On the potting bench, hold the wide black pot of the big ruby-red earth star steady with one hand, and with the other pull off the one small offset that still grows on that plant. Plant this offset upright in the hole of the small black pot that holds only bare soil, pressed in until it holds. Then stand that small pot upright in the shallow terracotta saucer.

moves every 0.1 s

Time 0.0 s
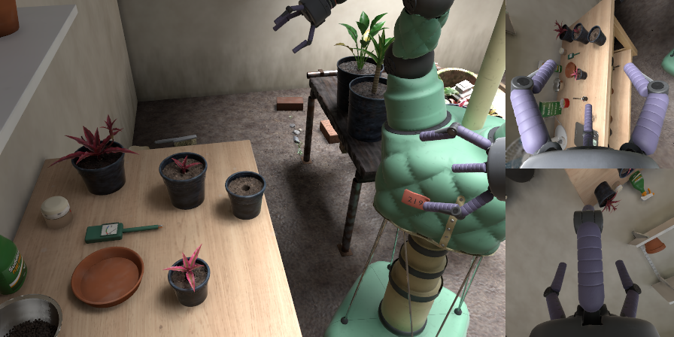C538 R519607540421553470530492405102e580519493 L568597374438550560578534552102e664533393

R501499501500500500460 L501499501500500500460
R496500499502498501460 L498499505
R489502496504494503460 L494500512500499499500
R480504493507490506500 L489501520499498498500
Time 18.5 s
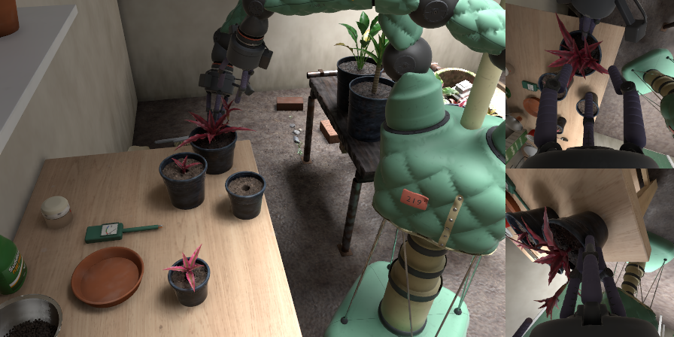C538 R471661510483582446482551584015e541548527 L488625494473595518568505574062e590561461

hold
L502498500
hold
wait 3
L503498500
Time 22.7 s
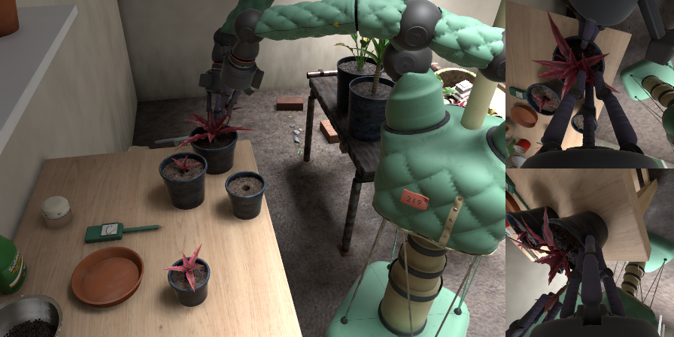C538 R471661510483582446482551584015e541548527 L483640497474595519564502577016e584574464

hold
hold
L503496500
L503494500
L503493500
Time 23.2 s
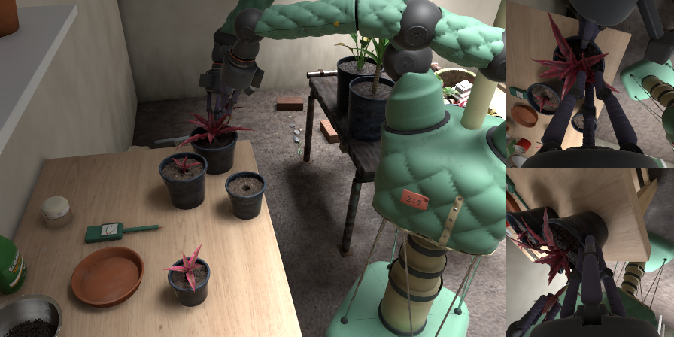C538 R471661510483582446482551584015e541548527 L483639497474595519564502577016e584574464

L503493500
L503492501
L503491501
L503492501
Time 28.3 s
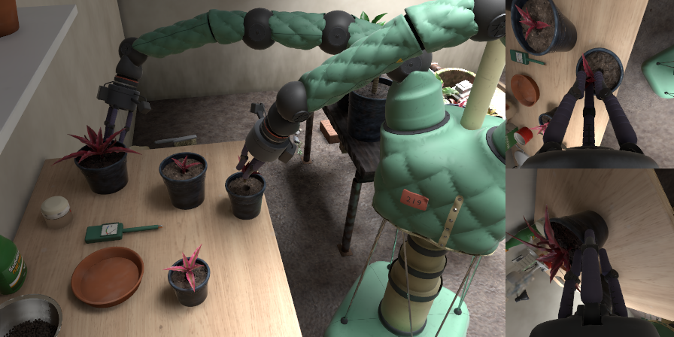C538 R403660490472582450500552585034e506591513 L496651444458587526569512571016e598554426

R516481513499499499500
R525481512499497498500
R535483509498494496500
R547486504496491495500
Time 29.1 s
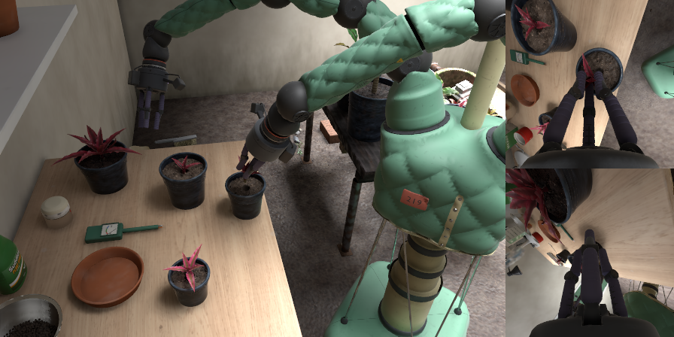C538 R428651494488580441492558581034e517567521 L496651444458587526569512571016e598554426

R563496487494485492500
R560499480494485491500
R557501476494485491500
R554503472494485491500
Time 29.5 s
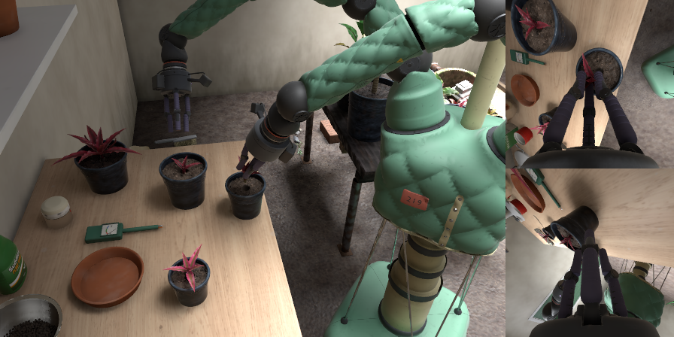C538 R452651488509575435483566573034e522560521 L496651444458587526569512571016e598554426

R554504470494485491500
R553504470494486492500
R551503471494486492500
R544502475495488493500
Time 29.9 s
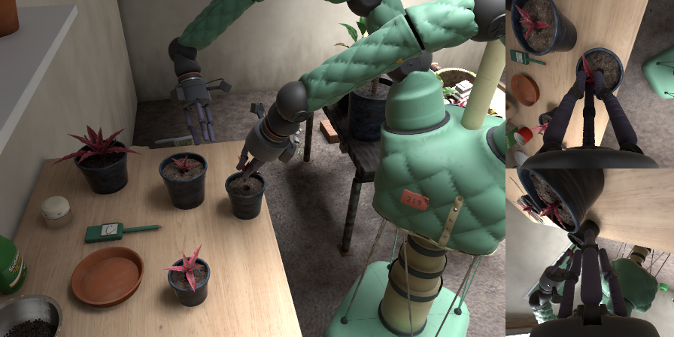C538 R470653478528569433478573565034e524558518 L496651444458587526569512571016e598554426

R536502480496490494500
R523501488
R512499495499497498500
R504498499
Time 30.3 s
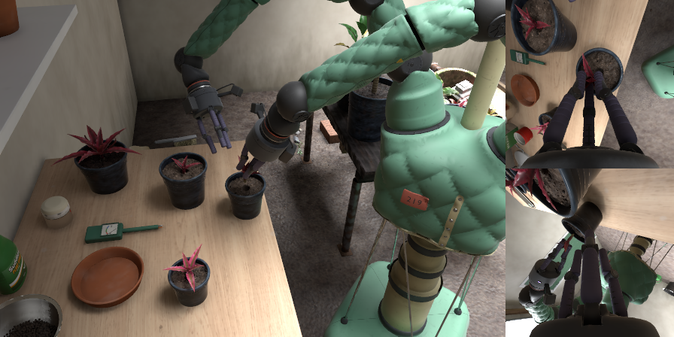C538 R480654473537565433476576561034e525557516 L496651444458587526569512571016e598554426

hold
hold
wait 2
R501499500
hold
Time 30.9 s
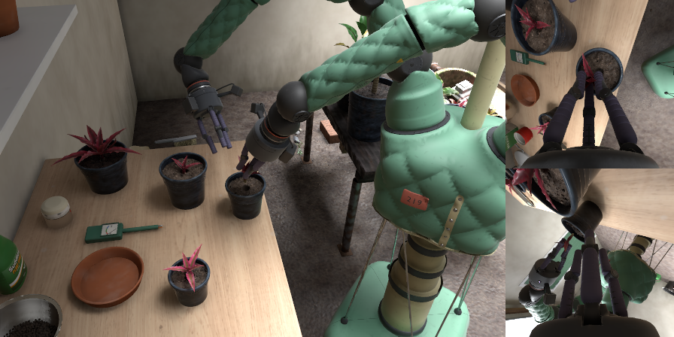C538 R480654473538565434476576560034e525558516 L496651444458587526569512571016e598554426

hold
R501498500
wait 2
L502501500501501500500
L502505500
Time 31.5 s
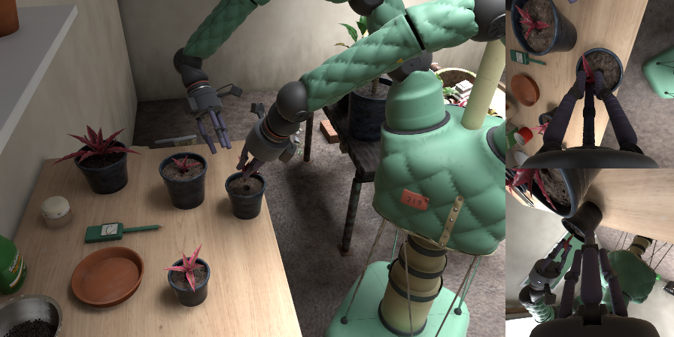C538 R479654472538565434476576560034e524558516 L496651444458587526569512571016e598554426

L502509500501501501500
L502511500
L502512500
L502512500
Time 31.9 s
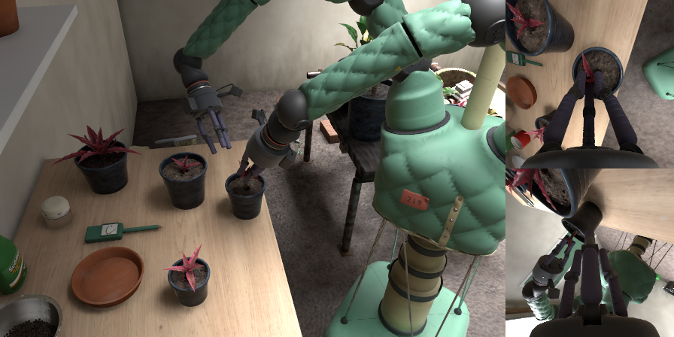C538 R479654472538565434476576560034e524558516 L496655444458586528570512570016e597557425

L502511500
L501510500
L501508500
L501505500
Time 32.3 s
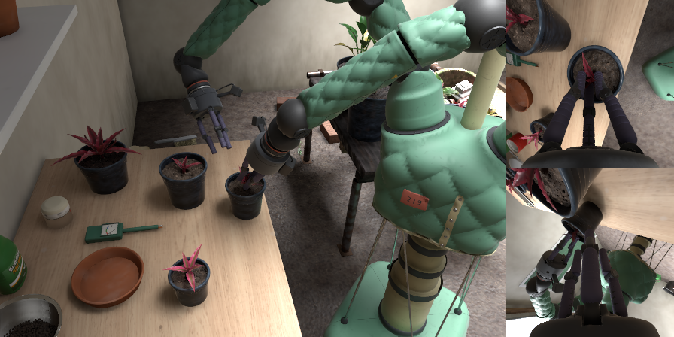C538 R479654472538565434476576560034e524558516 L496660444458586528570511570016e596559425

L502503500
L502501500
L502502500
L502502500500500500500
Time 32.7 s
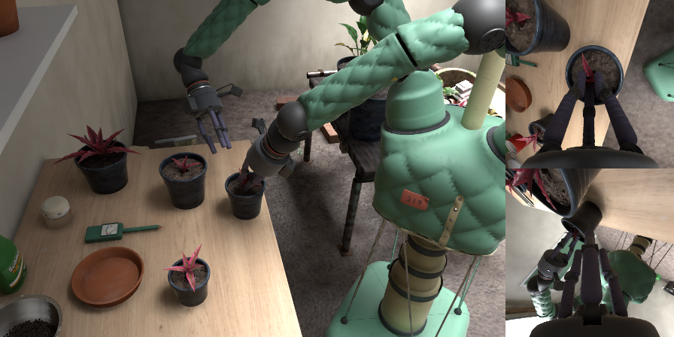C538 R479654473538565433476576560034e524558516 L496661444458586528570512571016e596560425

hold
hold
hold
L502501500
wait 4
L502502500
L502503500
L502505500
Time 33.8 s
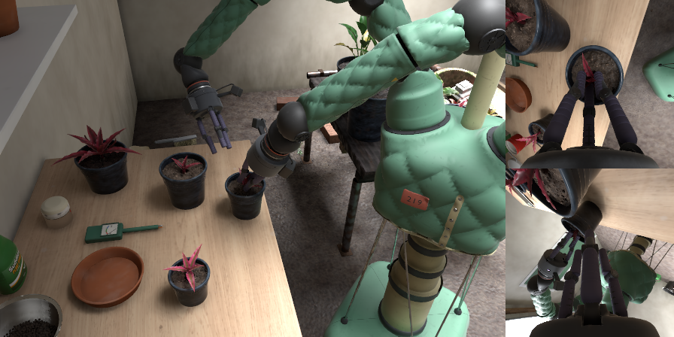C538 R480654472538565433476576560034e524558516 L496661444458586528570511571016e596560425

hold
L502506500
hold
hold
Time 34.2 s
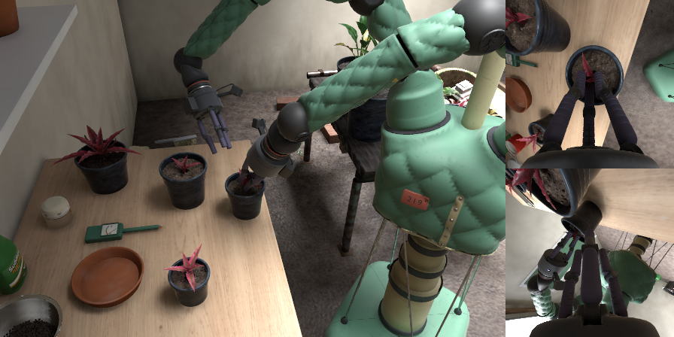C538 R480654473537565433476576560034e524558516 L496661444457586528570512571016e595560425

L502505500500500499529
L502504500
L502503500
hold
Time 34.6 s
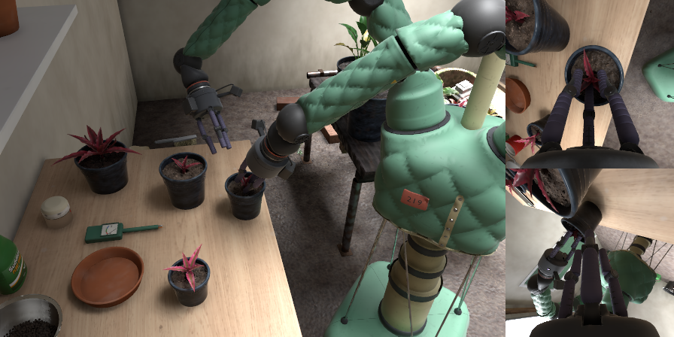C538 R479654472538565434476576560034e524558516 L496661444458586529570511571027e595560424

L503500501499500500500
hold
hold
hold
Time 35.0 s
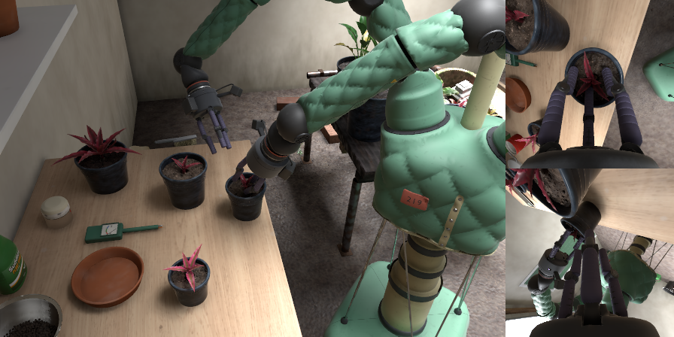C538 R479654472538565434476576560034e524558516 L496662444458586528570512571043e595560425

hold
R504498502500504501540 L503498500
R506497503501508501540 L504495499
R510497505501512501540 L504491499
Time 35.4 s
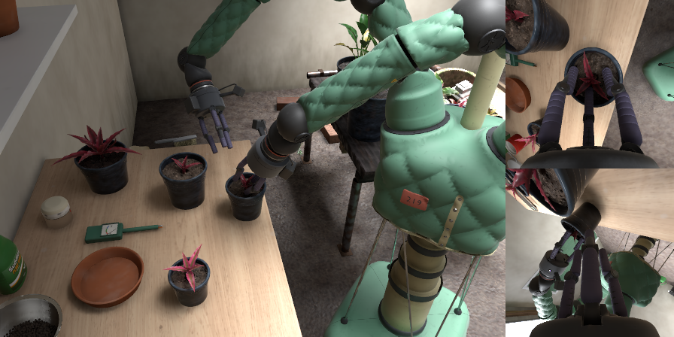C538 R480654473533565432479576562037e526556517 L497661444458586528570511570044e596560425

R511496505502515501540 L505488498
R512497505502517501540 L505486498
R512496503502519501540 L506483497
R513497499502519501527 L507474495500500501500
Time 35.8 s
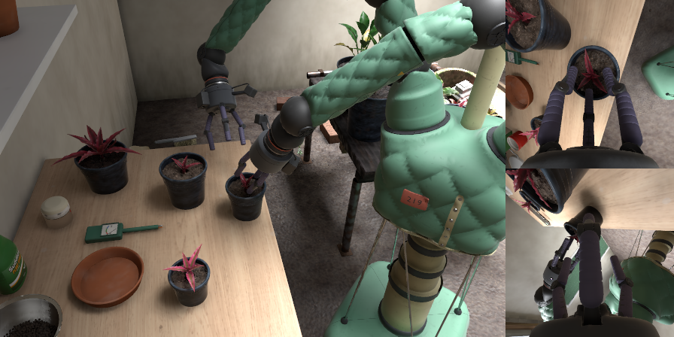C538 R484653474517567428493574567089e534550519 L498656443458586528570511571045e598557424

R513496495502519501500 L510466493501500502500
R514497489503519501500 L516459489501500504500
R514496484503519501500 L522458484501499505500
R514497480502519501500 L529461476501499506500
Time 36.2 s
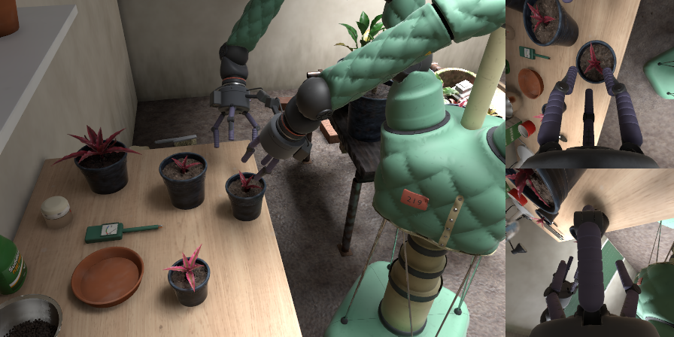C538 R489653470499569428508572569102e543542518 L504642438453584528569514571045e606548422

R515497477502519501500 L535468469502499507500
R514497476502519501500 L541476462502499507500
R514497475502519502500 L545481459502499507500
R515497476502519502500 L547483457502499507500
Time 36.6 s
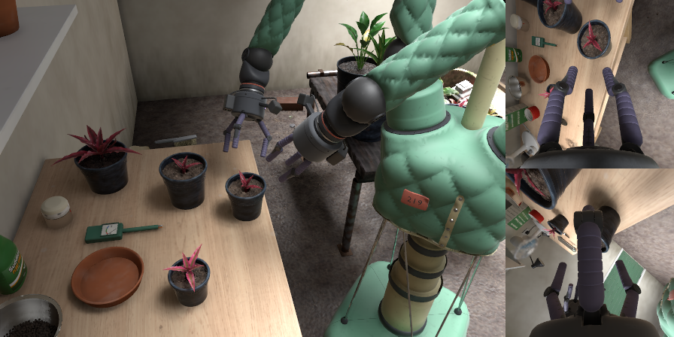C538 R493652461481571432523570567102e553538515 L518634425446578530566519573045e622538414

R515497477503519501500 L547484456502499507500
R514497478502518501500 L546484456502499507500
R513497478502517501500 L545485458501499506500
R513497481502515501500 L540487464501500505500
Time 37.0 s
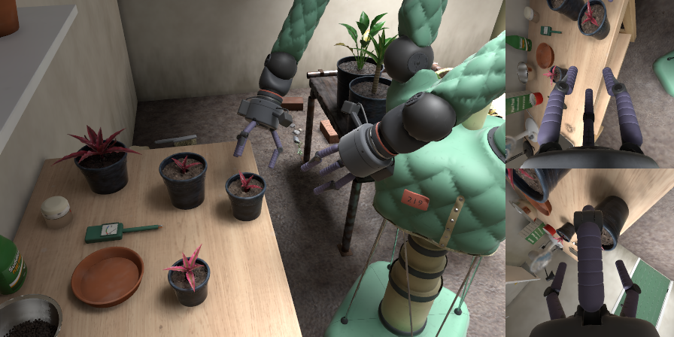C538 R498652453466573440537569562102e563536513 L534629409438573531563523574045e640534407

R511497485502513501500 L533489471501500504500
R507498491 L521493482
R504498496500504500500
L502499498500500500500
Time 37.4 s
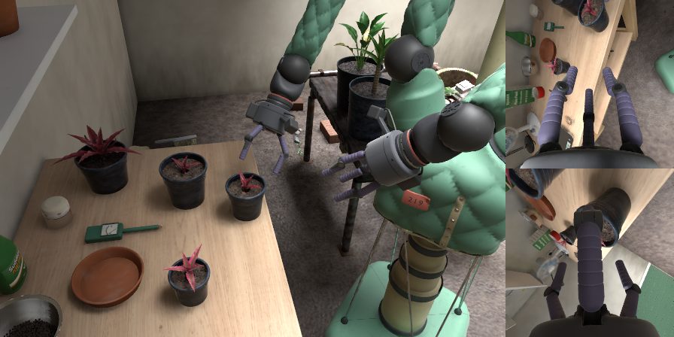C538 R500652450460573445543568559102e570538513 L541627403436570531563524574045e648533405

hold
hold
R500503498 L502498501
R498508496
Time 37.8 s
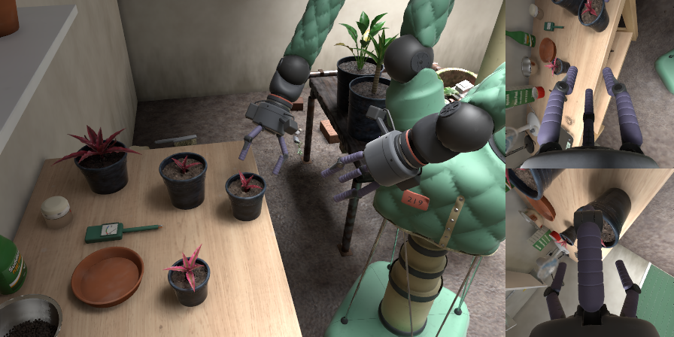C538 R500653449460573445543568559102e570539512 L541627403436571531563524574045e648533405

R496513493
R495515492
R495518491
R495519491
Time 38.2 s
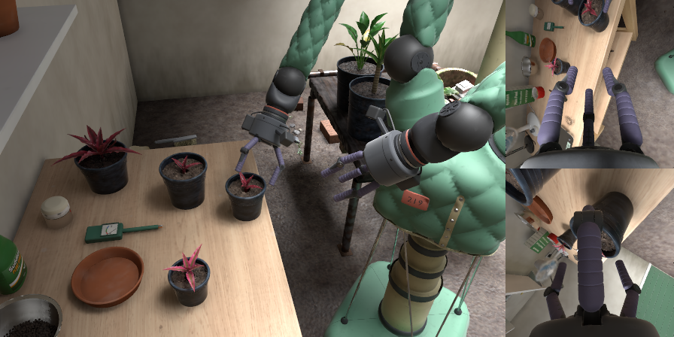C538 R497659446460573445543568559102e567544510 L541627403436571531563524574045e648533405

R495518491500500501500
R495517491
R496516492
R496515494
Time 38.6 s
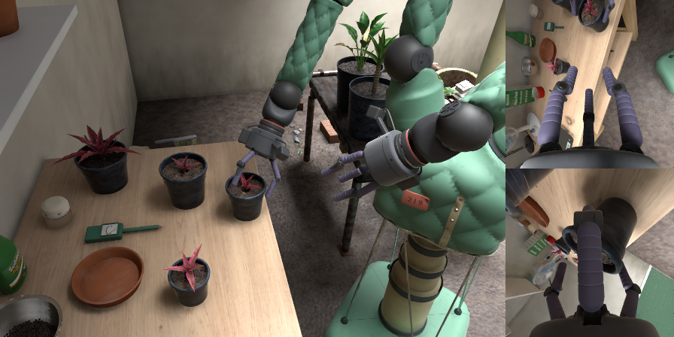C538 R495666443460573445543568559102e564551507 L541627403436571531563524574045e648533405

R497513495
R498511496
R499509497
R499506497
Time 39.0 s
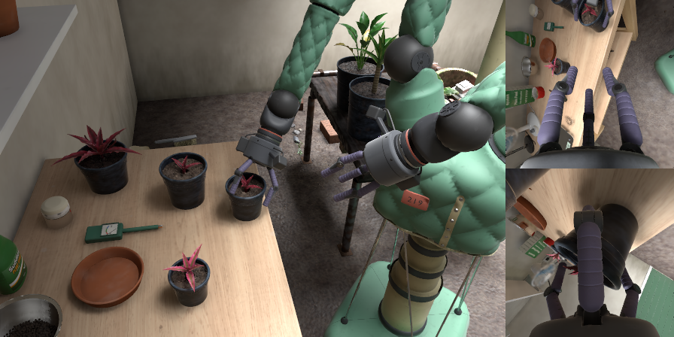C538 R494670441460573445543568559102e562556505 L541627403436571531563524574045e648533405

R500503499
hold
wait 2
R501498500500500500478
hold
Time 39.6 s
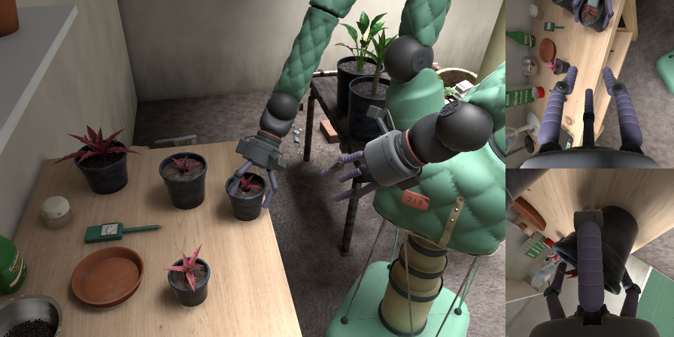C538 R494671441460573445543568559102e561557505 L541627403436571531563524574045e648533405

hold
R502499500
hold
hold
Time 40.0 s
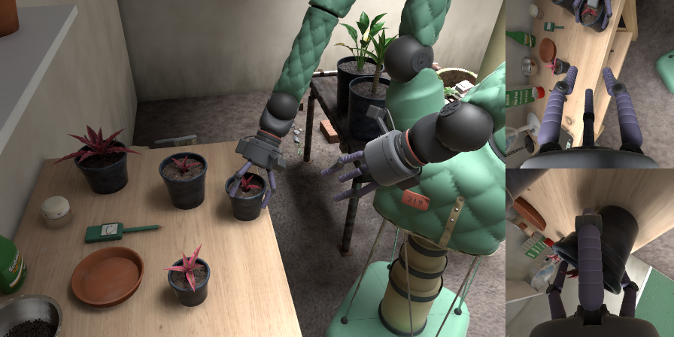C538 R494671441460573445543568559095e561557505 L541627403436571531563524574045e648533405

hold
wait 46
R501493500
R500487499
R496479496
